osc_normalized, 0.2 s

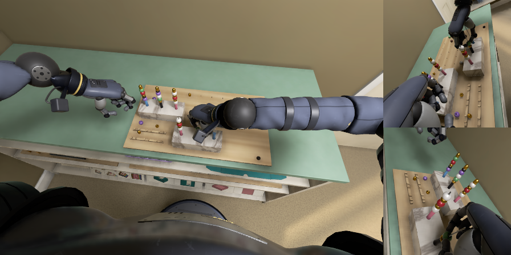R 403 29 100, -5 5 -100, 70 72 0, 5, tips 18 33 106, 18 59 108, 7 45 63, -10 43 56, -22 42 51. L 398 279 160, -5 -4 -100, -58 81 0, 11, tips 17 -28 107, 17 -65 108, 6 -44 74, -10 -40 66, -22 -39 59. Base. Head 8 60. Camera 116 10 610, 50 7 -86, 14 -99 0

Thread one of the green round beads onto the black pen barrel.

[0.000, 0.000, 0.000, 0.000, 0.000, 0.000, 0.86, 0.000, -0.028, 0.012, -0.003, 0.035, 0.013, 0.000, 0.000, 0.000, 0.000, 0.000, 0.000, 0.000, 0.000, 0.000, 0.000, 0.000, 0.000, 0.000, 0.000, 0.000, 0.77, 0.000, 0.000, 0.000, 0.000, 0.000, 0.000, 0.000, 0.000, 0.000, 0.000, 0.000, 0.000, 0.000, 0.000, 0.000, 0.000, 0.000, 0.000, 0.000, 0.000]
